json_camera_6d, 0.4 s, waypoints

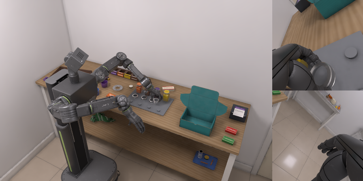R 3 222 1456, 2 81 59, 87 28 -41, 81, tips 13 -10 103, 18 89 104, 3 90 105, -11 90 102, -24 88 86. L 172 84 2063, 1 81 59, -100 -4 7, 47, tips 13 -8 105, 20 -68 105, 5 -69 105, -8 -33 51, -18 -33 46. Base. Camera 1348, -2 -81 -59
{"right": {"position": [0.003, 0.222, 1.456], "rotation": [0.498, -0.517, 0.696, 0.867, 0.280, -0.412], "gripper": 0.081, "thumb": [0.013, -0.010, 0.103], "index": [0.018, 0.089, 0.104], "middle": [0.003, 0.090, 0.105], "ring": [-0.011, 0.090, 0.102], "little": [-0.024, 0.088, 0.086]}, "left": {"position": [0.172, 0.084, 2.063], "rotation": [-0.078, 0.587, -0.805, -0.997, -0.036, 0.070], "gripper": 0.047, "thumb": [0.013, -0.008, 0.105], "index": [0.020, -0.068, 0.105], "middle": [0.005, -0.069, 0.105], "ring": [-0.008, -0.033, 0.051], "little": [-0.018, -0.033, 0.046]}, "base": [0.000, 0.000, 0.000]}

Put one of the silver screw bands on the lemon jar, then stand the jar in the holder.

{"right": {"position": [0.003, 0.222, 1.456], "rotation": [0.498, -0.518, 0.695, 0.867, 0.279, -0.413], "gripper": 0.081, "thumb": [0.013, -0.010, 0.103], "index": [0.018, 0.089, 0.104], "middle": [0.003, 0.090, 0.105], "ring": [-0.011, 0.090, 0.102], "little": [-0.024, 0.088, 0.086]}, "left": {"position": [0.199, 0.025, 2.046], "rotation": [0.488, 0.506, -0.711, -0.872, 0.298, -0.387], "gripper": 0.033, "thumb": [0.014, -0.024, 0.103], "index": [0.019, -0.060, 0.105], "middle": [0.005, -0.060, 0.103], "ring": [-0.008, -0.034, 0.049], "little": [-0.018, -0.033, 0.044]}, "base": [0.000, 0.000, -0.001]}
